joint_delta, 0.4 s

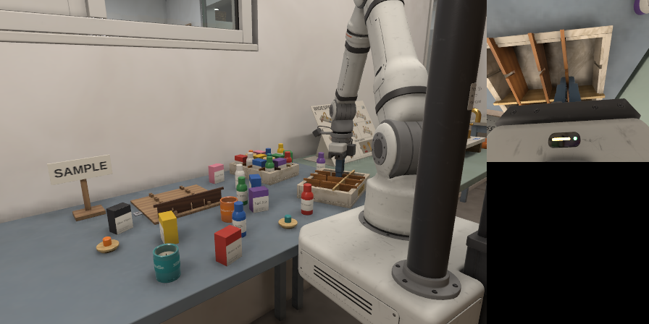R joints 30 25 127 0 28 -55, 413 -206 44, 0 0 -100, 42 -91 0, 4. Torso joints 521. Base. Camera -288 583 368, 83 -49 -25, -51 -86 -3

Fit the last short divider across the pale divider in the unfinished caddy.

R500503500500497500511 B500500500
